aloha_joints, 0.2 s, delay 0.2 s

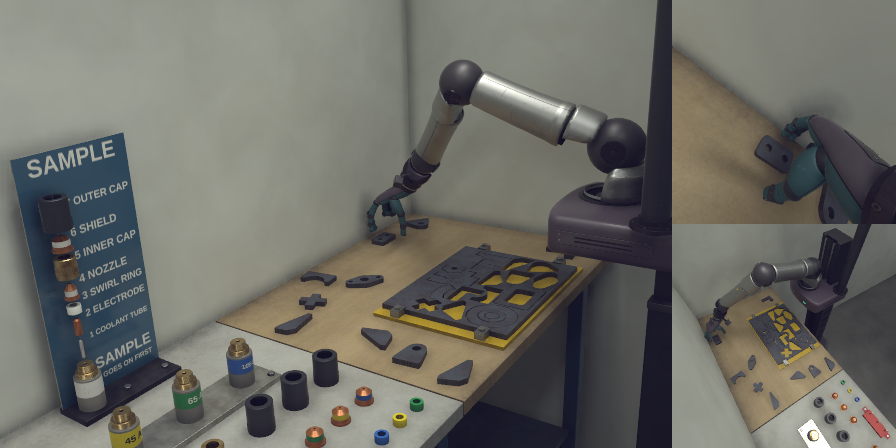R joints -9 69 -36 78 -79 -32 93, 695 -103 38, 0 0 -100, 100 5 0, 80, tips 15 -1 124, 24 94 125, 7 94 126, -10 40 66, -22 39 59. Torso joints 788. Base. Camera -361 1495 723, 58 -75 -33, -80 -59 -6
[-0.153, 1.206, -0.631, 1.359, -1.372, -0.553, 1.620, 0.84, 0.015, -0.001, 0.124, 0.024, 0.094, 0.125, 0.007, 0.094, 0.126, -0.010, 0.040, 0.066, -0.022, 0.039, 0.059, 0.788, 0.000, 0.000, 0.000]

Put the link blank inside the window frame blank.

[-0.159, 1.215, -0.626, 1.358, -1.349, -0.526, 1.620, 0.84, 0.015, -0.002, 0.124, 0.024, 0.095, 0.125, 0.006, 0.095, 0.126, -0.010, 0.040, 0.066, -0.021, 0.039, 0.059, 0.788, 0.000, 0.000, 0.000]
